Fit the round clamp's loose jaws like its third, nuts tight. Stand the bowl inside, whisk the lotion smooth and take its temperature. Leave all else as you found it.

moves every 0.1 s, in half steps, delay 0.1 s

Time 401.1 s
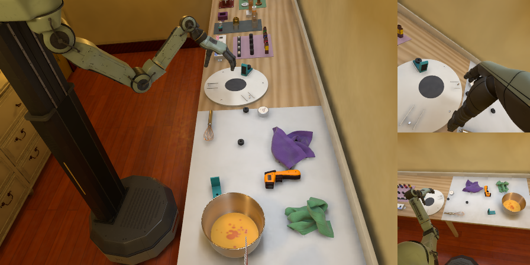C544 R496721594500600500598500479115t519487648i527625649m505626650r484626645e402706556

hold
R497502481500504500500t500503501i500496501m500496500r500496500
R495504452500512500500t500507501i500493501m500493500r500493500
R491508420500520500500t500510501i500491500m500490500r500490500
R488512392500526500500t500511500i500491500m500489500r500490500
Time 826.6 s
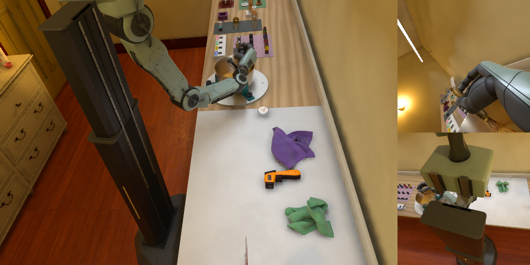C544 R517720633460511591588477542014t519536648i527572648m503566649r484562643e460695508

R413494453510476513500
R452496370520486524500
R537494359520510520500
R617498387514532508500
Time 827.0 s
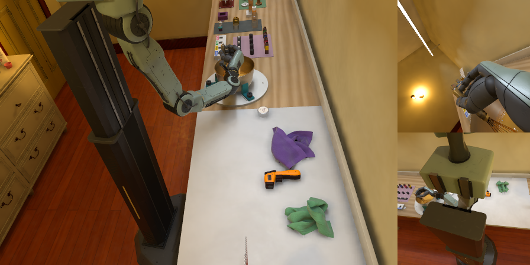C544 R513718611457496590589483542014t519536648i527572648m503566649r484562643e452699495

R607502494499528493500
R555504609482516481500
R497502652476500479500t499527490i499491497m504485492
R414500613482478490500
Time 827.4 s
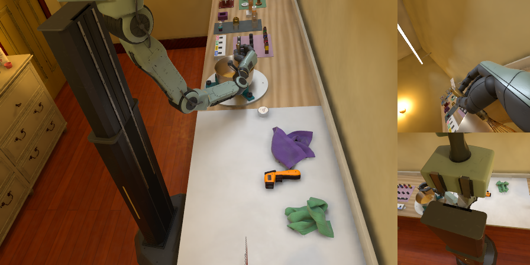C544 R523720628464509593590477537014t519536648i527572648m504566650r484562643e461695506

R372498538496466505500m503486493
R424496430513480516500i500493497m500487494r500499500
R494494349523496523500
R555498363519514517500
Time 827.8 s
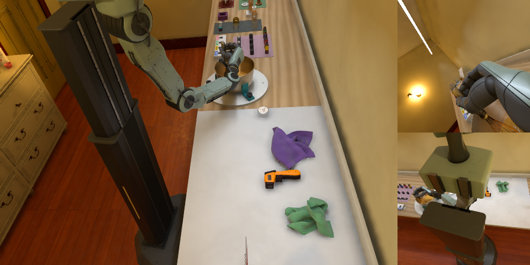C544 R506719618451499587586482548014t520537648i526572648m506567650r484563643e453699497

R618498440506532501500
R607500540490530487500
R526504631478508480500
R453504663476488481500
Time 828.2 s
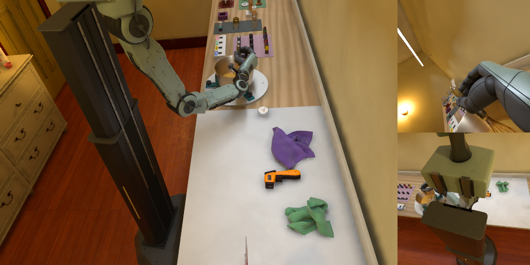C544 R523719623465506593591478535014t520537648i526572648m505567650r484563643e459696503

R401498577491474496500
R383496464506468516500
R455498373518488523500
R551494333524512521500
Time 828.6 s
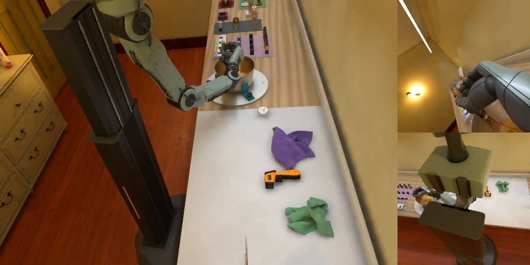C544 R506719622451502587585482549014t520537648i526572648m505567650r484563643e454698499

R600498402512526507500
R609502535492532488500t498527491i500493498m501485493
R552502630479516478500
R444504668474484480500
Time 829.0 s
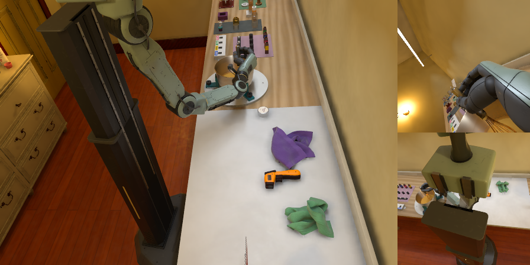C544 R524719622466505594591478535014t520537648i526572648m506568651r484563643e459696503

R392502601485470494500
R408496471506476511500
R442496379518484523500
R525494358522506520500
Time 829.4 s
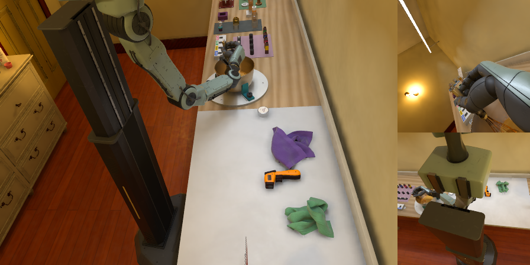C544 R504719623449503586585482550014t520537649i526572648m506568651r484563644e454698500

R611496376517530512500
R611502476500530496500
R562504597484518482500
R509500650476504479500
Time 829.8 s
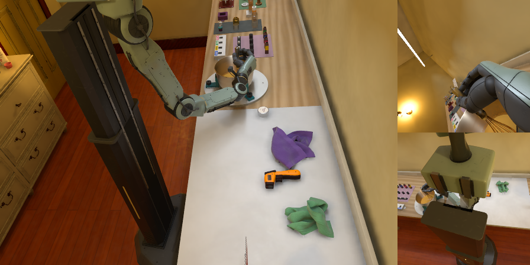C544 R524719623465505594591478535014t520537649i526572648m506568651r484563643e458697500

R426500620481480488500
R371500555493466501500
R415498445509478515500t497526490m500485492r500498499
R484494358522494525500
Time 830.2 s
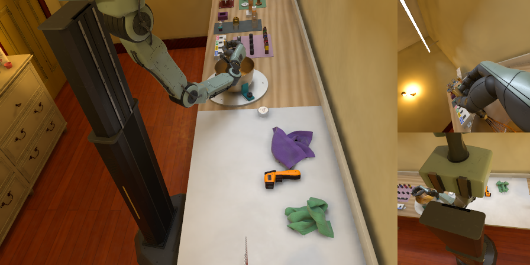C544 R506719624451504587585481549014t520537648i526573648m505568651r484563643e456697503

R547496357522510520500
R611498426510530502500m502484491
R612500523492532488500
R539504620478512480500
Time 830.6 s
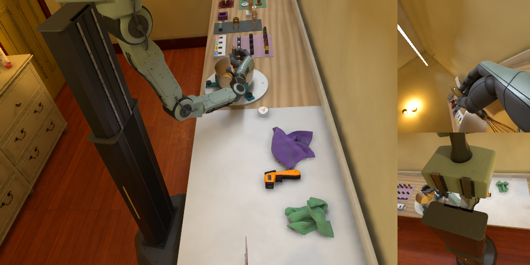C544 R523718613465499594592480534014t520537648i526572648m506568650r484563643e456698498

R465504666475492478500
R405498592487476494500m500485492
R377496481505466513500
R444498384517484521500
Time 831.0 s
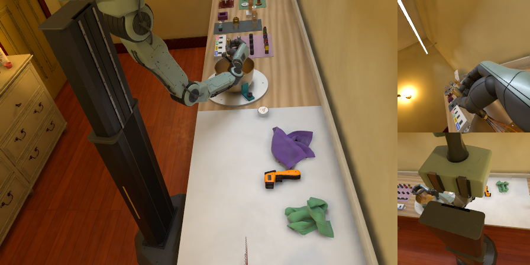C544 R506720631451508587584480550014t520537648i526572648m505568650r484563643e457696505

R540494332525510524500
R594498388515524511500t497526490m502484491
R611502516496530489500
R566502618481520479500
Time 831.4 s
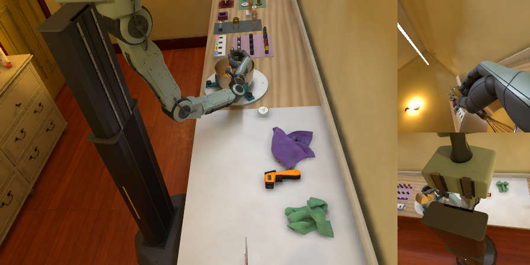C544 R522718612464499593591480535014t520537648i526572648m507568650r484563643e456698497

R460504666474490480500i501494499m499486493
R395502616482472492500
R401496487502474510500
R435496384518482523500t497526491m500484492r500497499
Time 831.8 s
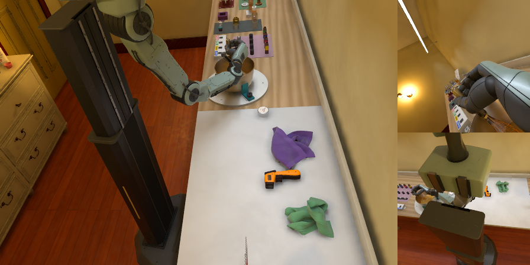C544 R507720632452509587585479549014t519537648i527572648m506568650r484563643e457696506

R520494354522504520500
R609496371517530512500
R609500475502530496500m502484491r501499499
R558504602484516482500
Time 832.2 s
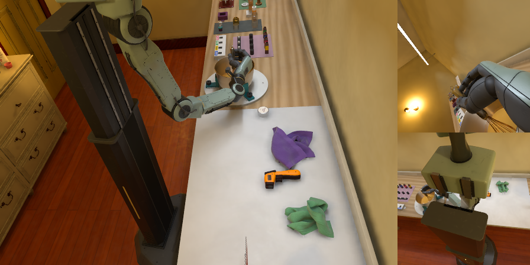C544 R521719610463497593592482536014t519537648i527572649m505567650r484563643e454699496

R521502638478506480500
R504502576486504487500m500485492r500497499
R500498515
hold
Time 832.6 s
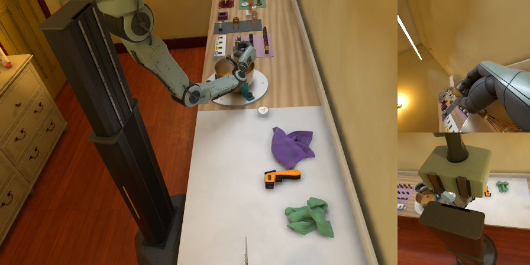C544 R524720629466510594591476535014t519536648i527572648m506568650r484563643e461695506

hold
hold
hold
R502504505
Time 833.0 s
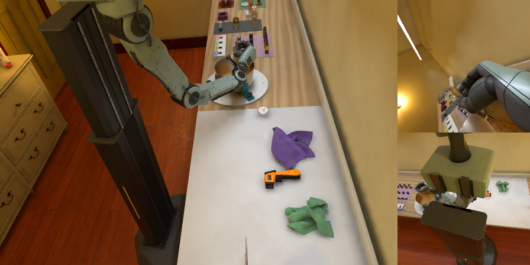C544 R524719629467510594591476535014t519536648i527572648m506567650r484563643e461695506

R504504502
hold
hold
R499500502
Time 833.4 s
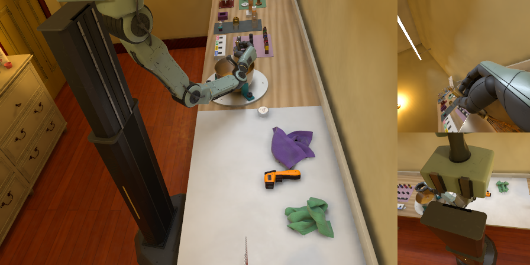C544 R524720629467510594591476535014t519536648i527572648m506567650r484563643e462694507

hold
hold
hold
R429500532497480501500
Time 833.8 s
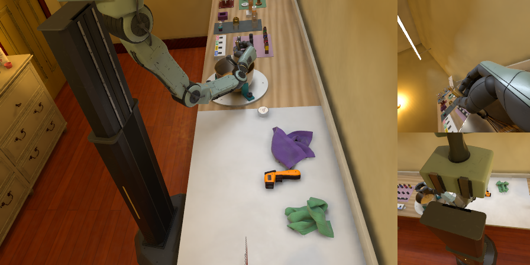C544 R524720629467510594591476535014t519536648i527572648m506567650r484563643e462694507

R372500549496464505500
R407500473507474514500
R476498374521492522500
R535496349522508520500
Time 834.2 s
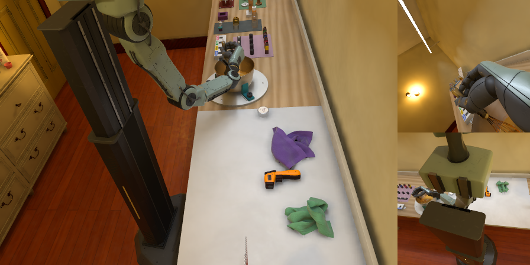C544 R506720622451502587586482548014t519536648i527572649m506567650r484563643e454698499

R604494408511528505500
R619500502498532490500
R552506606482514481500
R479508668472496479500
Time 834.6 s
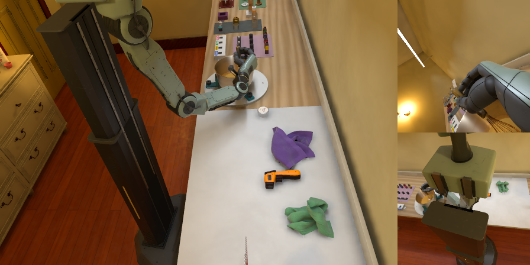C544 R524720620465504594591478535014t519536648i527572649m506567650r484563643e459696502

R418500613484480491500
R374494504502466510500
R422496403515478520500
R519494340523504523500
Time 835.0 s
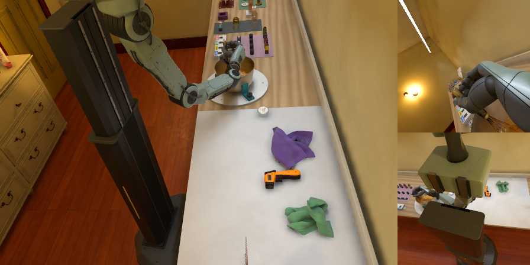C544 R505720626450504587585481550014t519536648i527572649m506567650r484563643e455697502

R585498365518522514500
R609502484500530496500
R585502596483524479500t499527491
R486502657475496478500
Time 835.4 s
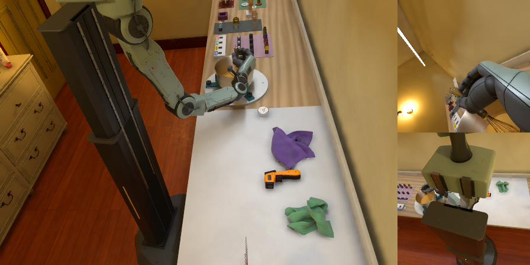C544 R525719619466503594592478534014t519536648i527572649m506567650r484563643e459697502

R404504639479474489500
R397498521499474506500
R421496407515478520500
R495496356522498520500
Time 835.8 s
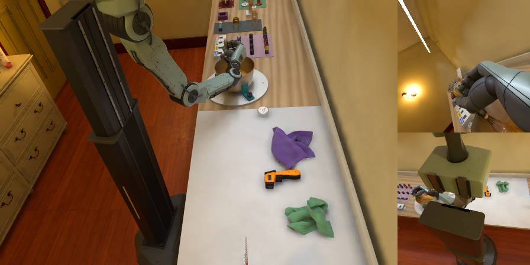C544 R505720627450505586584481550014t519537649i527572649m506567650r484563643e456697502

R593494357520526515500
R615500441506532501500
R575504568487520485500
R532504643476510479500
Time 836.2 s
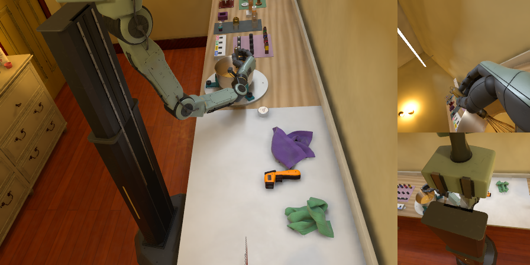C544 R524719616465501594592480535014t519537649i527572649m506567650r484563643e458697500

R449502633480488485500
R374500585488466497500
R398498479504472511500
R465494380519490521500
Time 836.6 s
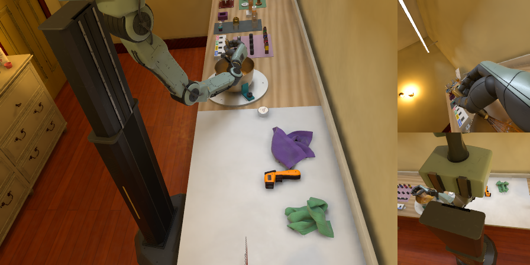C544 R507720632451508587584479550014t519537649i527572649m506568650r484563643e458696506

R518496349523504523500
R579498408512522507500
R615496487499532493500
R568486565489518486500
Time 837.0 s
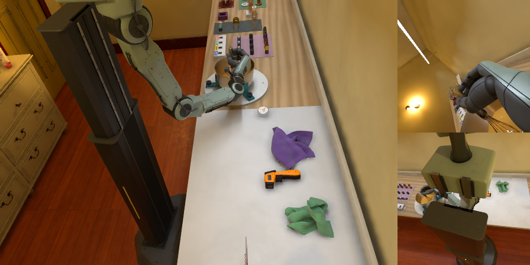C544 R523718615464500593592480535014t519537649i527572649m506567650r484563643e455698497

R500470600484500487500
R467440560492492494500
R467416501499492502500m500484492r501497498
R474408475503494503500
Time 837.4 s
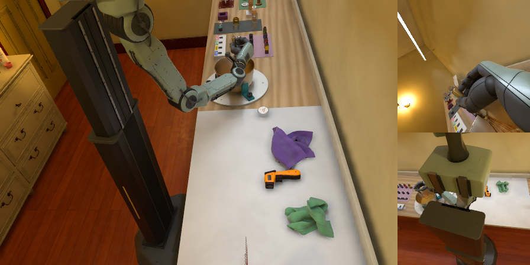C544 R518708625460506591589479540014t519537649i527572649m505567650r484563643e456698500

R482406481505496504500i499493498
R492414494
R499426502
R501456503
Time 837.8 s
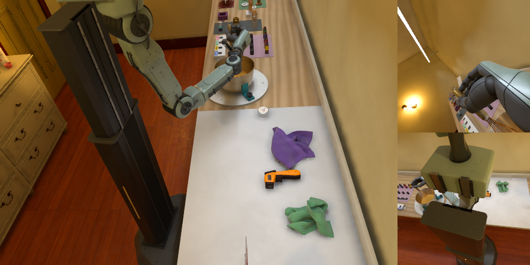C544 R515689623458504591589480542014t519537649i526573649m504567650r484562642e453699497

hold
hold
Ri500492497m503484492r500499500
hold
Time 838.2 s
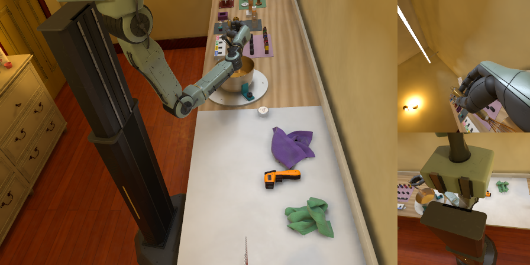C544 R515687622458503591589480542014t519537649i526572649m504567650r484562642e453699497

hold
R498498499
R497496497
R497498497
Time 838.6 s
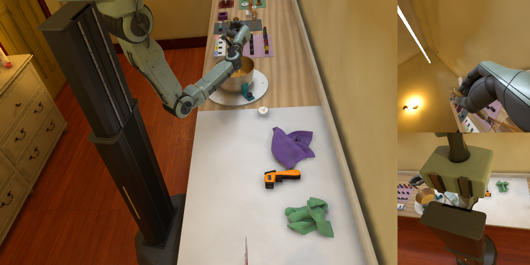C544 R515687622458503591589480542014t520536649i526572648m506567650r484563643e453699497

hold
hold
R500496500
R498474495496500498500
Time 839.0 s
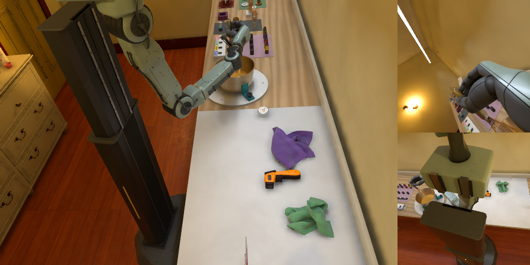C544 R515687622458503591589480542014t520536649i526572648m506567650r484563643e452699497

R494458489493502497500
R484476476485506494500
R477506462478510490500
R475520457474512489500
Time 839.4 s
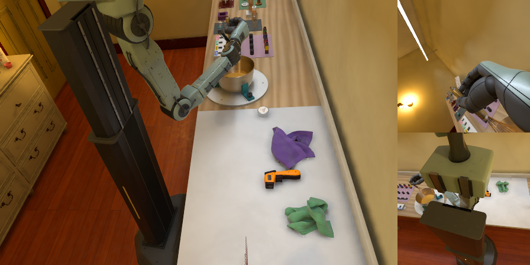C544 R512683617463515591590480540014t520536649i526572648m506567650r484563643e448700492

R475524457473510488500
R475528457470512489500
R474534454467514490500
R471538450465514489500
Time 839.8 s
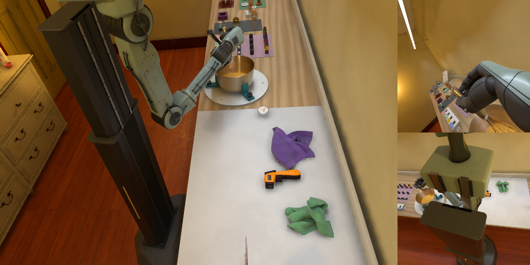C544 R507691607474539588592481535014t520536649i526572648m506567650r484563643e439702484

R469542447463514490500
R466548442458514491500
R464556438456516492500
R463566436455516493500
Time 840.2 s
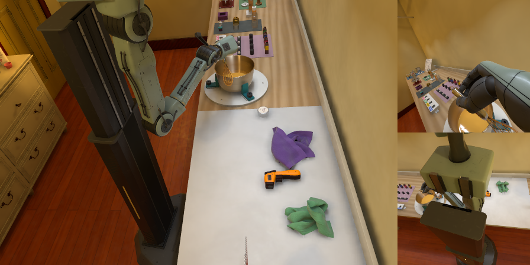C544 R501702593488565575594485529014t520536649i526572648m506567650r484563643e431702475

R462576433455516493500
R462584433456516496500
R463588436460514498500
R465592439461512498500
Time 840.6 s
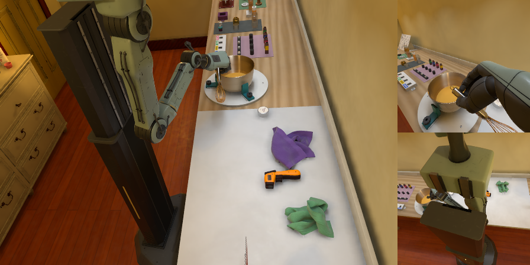C544 R493720578499585552597489521014t520536649i526572648m506567650r484563643e427701465

R467594440465510500500
R468594443469510502500
R468596443471510502500
R470596443471510502500
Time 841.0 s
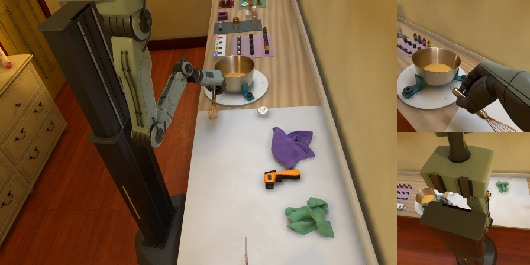C544 R487742564502595530599493515014t520536649i526572648m506567650r484563643e426700457

R473594447473508501500
R480584461480506502500
R486574472486504503500
R492562488493502501500
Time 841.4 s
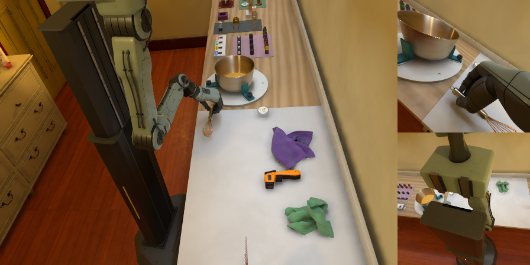C544 R482761554502599515599496510014t520536649i526572648m506567650r484563643e427699455

R497548497
R500524500
hold
hold
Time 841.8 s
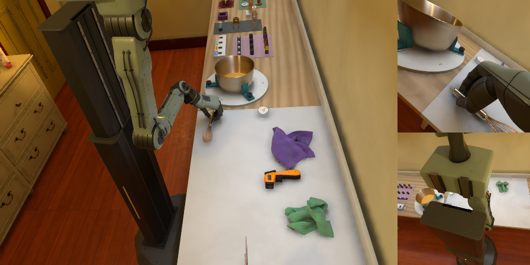C544 R482767553503599514599496510014t520536649i526572648m506567650r484563643e428700456

Rt498524492i500494498m500486493
Rt499511497i500497499m500493497r500499500
Rt500499500i500501500m501500500r500501500
Rm501501500
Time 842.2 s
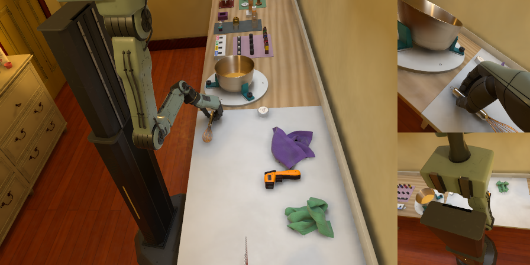C544 R482767553502599514599496510016t520535649i526572648m506568651r484563643e428700456

Ri500501500m500501500r500501500
Rt499500500i500501500m500501500r500502500
Rt499499500i500502500m500502500r500503500
Rt499496499i500507500m500507499r500507501
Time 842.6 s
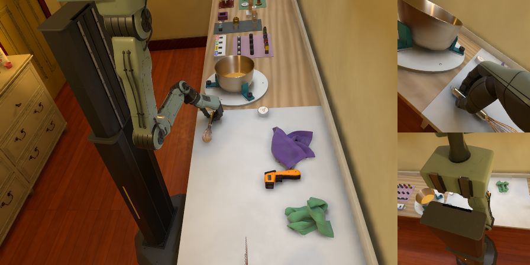C544 R482767553502599514599496510019t520533649i526574648m507570651r484565643e428700456

Rt499493499i500512501m499512499r500515502
Ri500512501m499514499r500515502
Ri501507501m499509500r500512501
Rt500499500r500507501
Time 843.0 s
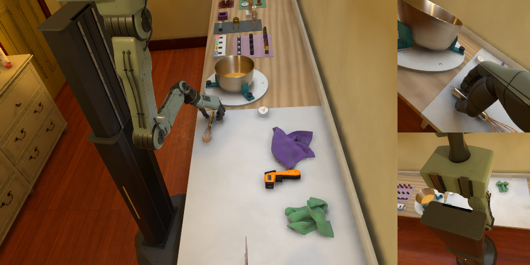C544 R482767553502599514599496510039t519527648i527587649m506584650r484581645e428700456

Ri501500500
R500480500t501501500i500498500
R500452500
R502428496500504500500i500498500
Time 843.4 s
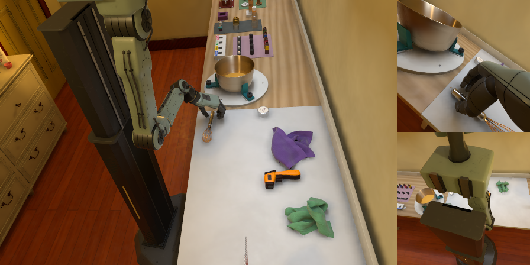C544 R482762553502599514599496510039t520527648i527586649m505585650r484585646e428699455

R503412493500508500500
R510420491497514501500
R518440493497522501500
R517466496498520499500
